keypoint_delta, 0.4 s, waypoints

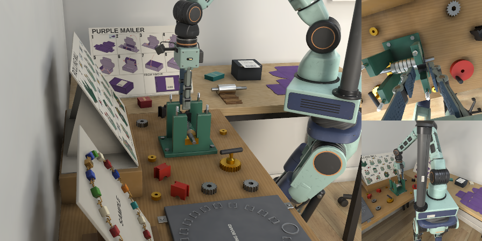R 26 492 1267, 0 100 1, -21 -1 98, 33. Base. Camera 633, 1 41 91, 100 -3 0

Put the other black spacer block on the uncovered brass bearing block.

R480470557507500502493500498 B500500500
